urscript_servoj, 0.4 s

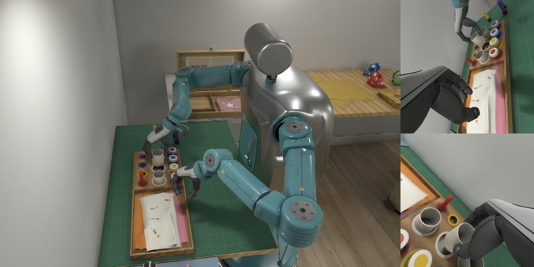R joints 86 27 -88 113 40 -84 82, 512 -53 874, -1 1 -100, 100 8 0, 41, tips 15 18 124, 21 74 125, 4 74 125. L joints 85 74 -79 139 62 -59 20, 428 226 924, 14 13 -98, -69 72 0, 30, tips 15 -24 124, 21 -69 125, 4 -69 125. Torso joints 244. Base. Camera 517 932 1696, -15 -80 -59, -99 15 4
servoj([1.4994, 0.4781, -1.5305, 1.9671, 0.7009, -1.4741, 1.4313]) # right
rq_move(145) # right
set_thumb([0.015, 0.018, 0.124]) # right
set_index([0.021, 0.074, 0.125]) # right
set_middle([0.004, 0.074, 0.125]) # right
servoj([1.4856, 1.2972, -1.3768, 2.4228, 1.0767, -1.0294, 0.3572]) # left
rq_move(176) # left
set_thumb([0.015, -0.024, 0.124]) # left
set_index([0.021, -0.069, 0.125]) # left
set_middle([0.004, -0.069, 0.125]) # left
set_torso([0.244])
set_base([0.000, 0.000, 0.0000])

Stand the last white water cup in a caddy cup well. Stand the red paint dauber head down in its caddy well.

servoj([1.4541, 0.4746, -1.5545, 1.9448, 0.6435, -1.4400, 1.4414]) # right
rq_move(185) # right
set_thumb([0.016, 0.026, 0.123]) # right
set_index([0.021, 0.069, 0.125]) # right
set_middle([0.004, 0.071, 0.125]) # right
servoj([1.4794, 1.3989, -1.3646, 2.4541, 1.1377, -0.9941, 0.3116]) # left
rq_move(177) # left
